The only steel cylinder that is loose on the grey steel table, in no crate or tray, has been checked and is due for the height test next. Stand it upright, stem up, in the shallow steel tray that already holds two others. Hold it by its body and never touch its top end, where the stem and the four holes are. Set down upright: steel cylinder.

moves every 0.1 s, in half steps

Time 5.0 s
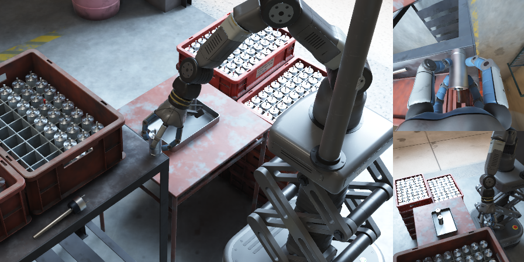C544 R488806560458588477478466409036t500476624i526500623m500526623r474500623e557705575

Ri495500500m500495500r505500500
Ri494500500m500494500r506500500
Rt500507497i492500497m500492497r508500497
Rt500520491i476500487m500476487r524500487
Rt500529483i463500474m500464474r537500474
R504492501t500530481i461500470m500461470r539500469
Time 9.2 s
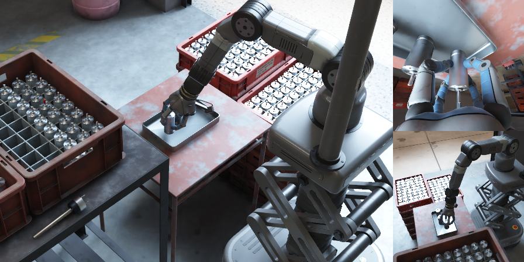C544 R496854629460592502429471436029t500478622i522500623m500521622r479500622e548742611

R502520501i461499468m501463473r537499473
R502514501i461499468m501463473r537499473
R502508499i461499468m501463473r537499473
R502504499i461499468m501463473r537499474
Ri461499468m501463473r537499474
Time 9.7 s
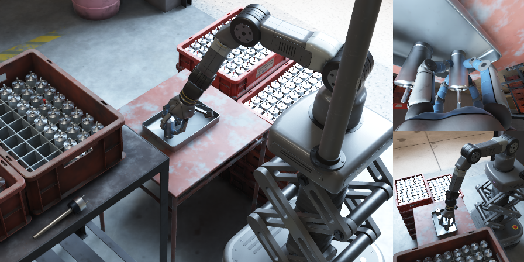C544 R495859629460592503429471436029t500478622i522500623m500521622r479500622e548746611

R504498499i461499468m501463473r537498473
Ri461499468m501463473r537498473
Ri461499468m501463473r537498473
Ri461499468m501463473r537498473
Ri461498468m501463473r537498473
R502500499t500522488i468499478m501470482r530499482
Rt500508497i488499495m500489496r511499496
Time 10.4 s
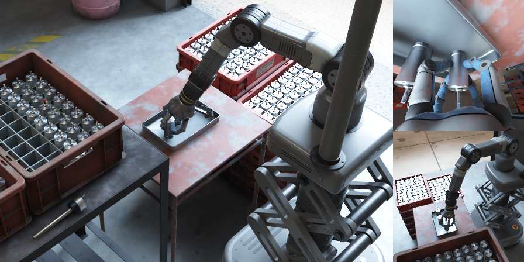C544 R496859629460592503429471436029t500478622i522500623m500521622r479500622e548747611

Rt500499500i501500500m500501500r499500500
Rt500497500i503500500m500503500r497500500
Rt500495500i505500500m500504500r496500500
Rt500488500i512500500m500512500r488500500
hold
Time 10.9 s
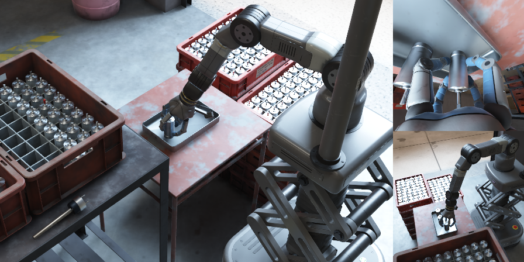C544 R496859629460592503429471436047t500469623i530500623m500529623r471500623e548747611

Rt500494500i507500500r492500500
Rm500503500
hold
R502494501
R502486499
R504476499
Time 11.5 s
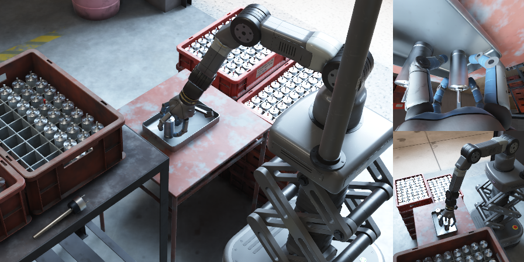C544 R496859629460592503429471436056t500465623i534500623m500534623r465500623e548746611

R504460499
R504446499t500494500i507500500m500507500r494500500
R506430498t500487500i513500500m500513500r487500500
R512420499
R531416499i508500500m500508500
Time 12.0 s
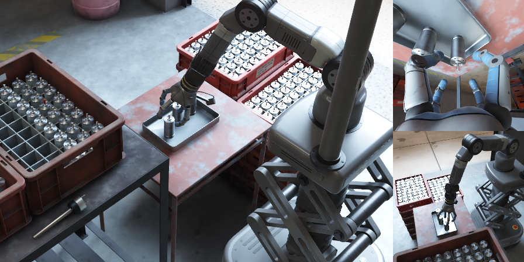C544 R496843629460592503429471436076t500455623i544500623m500544623r456500623e550732610

R549418498
R555430496
R551446495
R538466495
R524478497
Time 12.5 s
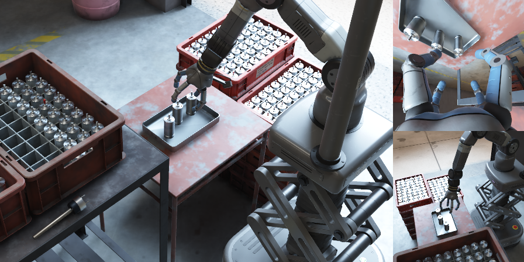C544 R508827628460592503429471436081t500452623i547500623m500547623r453500623e559714608

R512488499
hold
R504498499
hold
hold
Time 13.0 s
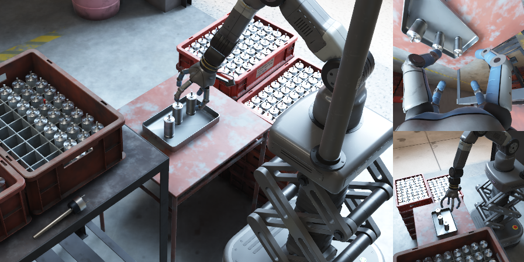C544 R510825628460592502429471436081t500452623i547500623m500547623r453500623e560713608

hold
hold
hold
hold
hold
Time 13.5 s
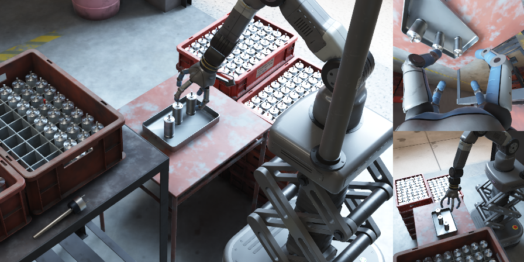C544 R510825628460592502429471436081t500452623i547500623m500547623r453500623e560713608

hold
hold
hold
hold
hold
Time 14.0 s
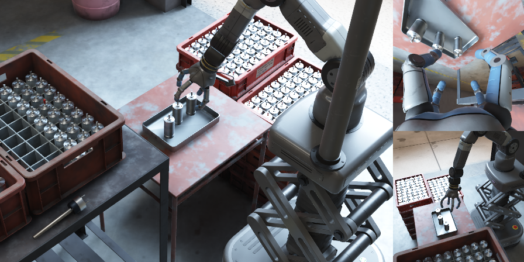C544 R510825628460592502429471436081t500452623i547500623m500547623r453500623e560713608

done
